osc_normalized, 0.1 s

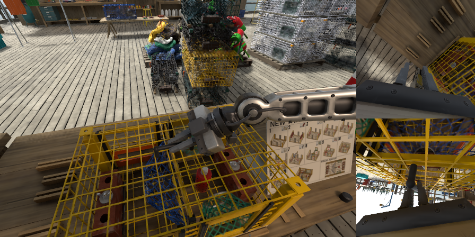R 389 -70 1025, 19 77 -60, -94 -2 -33, 11. L 290 400 1070, 0 0 -100, 50 -87 0, 32. Base. Head -13 40. Camera 123 -19 1347, 75 -17 -64, -23 -97 0

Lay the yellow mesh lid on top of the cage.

[0.002, 0.001, -0.015, 0.000, 0.000, 0.000, 0.99, 0.000, 0.000, 0.000, 0.000, 0.000, 0.000, 0.41, 0.000, 0.000, 0.000, 0.000, 0.000]
